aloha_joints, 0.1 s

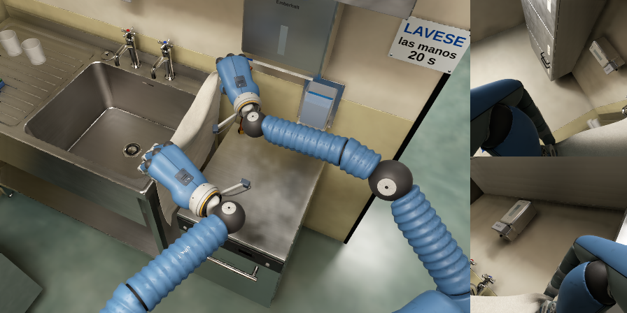R joints 124 -12 42 48 50 45 -78, 1041 84 424, 81 -9 -57, 58 0 82, 0, tips 26 64 196, 31 87 199, 11 72 101, -19 69 90. L joints 138 52 65 124 -146 -95 96, 723 401 424, 67 37 -64, -53 -37 -76, 0, tips 27 -64 196, 30 -87 198, 11 -72 101, -19 -69 90. Torso joints 14. Camera 29 428 1335, 56 -23 -80, -35 -94 2
[2.402, 0.914, 1.136, 2.156, -2.554, -1.660, 1.676, 0.00, 0.027, -0.064, 0.196, 0.030, -0.087, 0.198, 0.011, -0.072, 0.101, -0.019, -0.069, 0.090, 2.162, -0.216, 0.732, 0.834, 0.865, 0.782, -1.355, 0.00, 0.026, 0.064, 0.196, 0.031, 0.087, 0.199, 0.011, 0.072, 0.101, -0.019, 0.069, 0.090, 0.014]

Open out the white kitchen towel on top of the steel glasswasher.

[2.401, 0.914, 1.136, 2.156, -2.553, -1.659, 1.674, 0.00, 0.028, -0.077, 0.191, 0.032, -0.073, 0.193, 0.011, -0.072, 0.101, -0.019, -0.068, 0.090, 2.160, -0.217, 0.731, 0.832, 0.863, 0.781, -1.353, 0.00, 0.029, 0.079, 0.190, 0.033, 0.071, 0.192, 0.011, 0.072, 0.101, -0.019, 0.069, 0.090, 0.014]
